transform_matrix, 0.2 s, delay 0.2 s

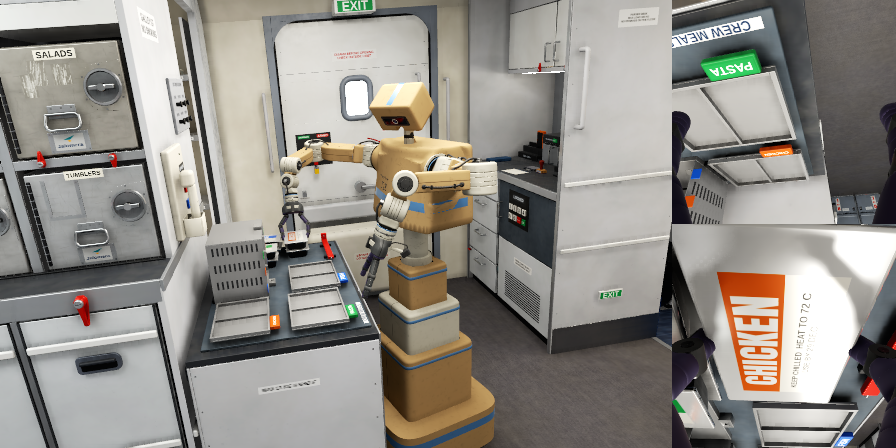R 414 -301 83, 9 31 -95, -96 29 0, 86, tips 0 -53 146, 0 49 147. L 445 422 153, 37 -17 -91, 42 91 0, 126, tips 0 75 146, 0 -74 147. Base. Camera 969 1523 713, -36 -88 -30, -91 40 -8
right matrix: -0.270 -0.958 0.093 0.414 -0.907 0.286 0.309 -0.301 -0.322 -0.001 -0.947 0.083; gripper: 0.086; thumb: 0.000 -0.053 0.146; index: 0.000 0.049 0.147
left matrix: -0.828 0.420 0.371 0.445 0.384 0.907 -0.170 0.422 -0.408 0.001 -0.913 0.153; gripper: 0.126; thumb: 0.000 0.075 0.146; index: 0.000 -0.074 0.147
base: 0.000 0.000 0.000

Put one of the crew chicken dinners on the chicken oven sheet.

right matrix: -0.271 -0.958 0.092 0.414 -0.907 0.286 0.309 -0.301 -0.322 0.001 -0.947 0.095; gripper: 0.070; thumb: 0.000 -0.038 0.146; index: 0.000 0.032 0.146
left matrix: -0.828 0.420 0.370 0.446 0.384 0.907 -0.170 0.422 -0.408 0.002 -0.913 0.153
